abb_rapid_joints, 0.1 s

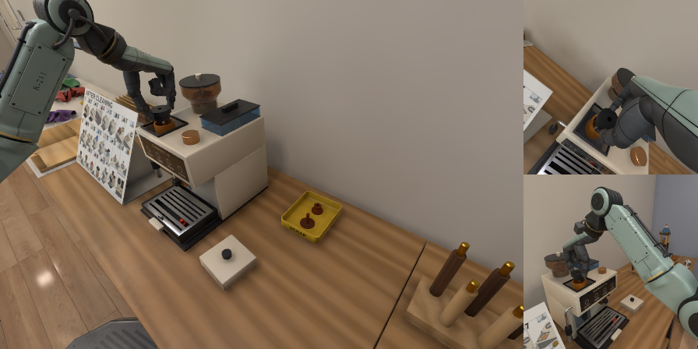R joints 15 0 135 5 -96 -5, 506 -73 1054, 3 0 -100, 99 -13 3, 28, tips 19 24 149, 19 87 150, 8 54 76, -13 52 68. Torso joints 757. Camera 82 -630 1309, 68 42 -60, 49 -87 -6
MoveAbsJ [14.7,-0.4,135.5,4.9,-96.4,-5.2], vmax, fine, tool0;
g_MoveTo 27.7;
Set_thumb [18.6,24.0,148.5];
Set_index [19.3,87.3,150.1];
Set_middle [7.9,54.3,75.9];
Set_ring [-13.5,51.8,67.7];
Set_torso [757.3];

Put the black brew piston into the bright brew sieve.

MoveAbsJ [14.9,-0.6,135.6,5.2,-96.0,-5.2], vmax, fine, tool0;
g_MoveTo 12.2;
Set_thumb [19.7,44.0,144.6];
Set_index [22.4,68.3,145.6];
Set_middle [7.9,53.5,76.5];
Set_ring [-13.4,50.9,68.2];
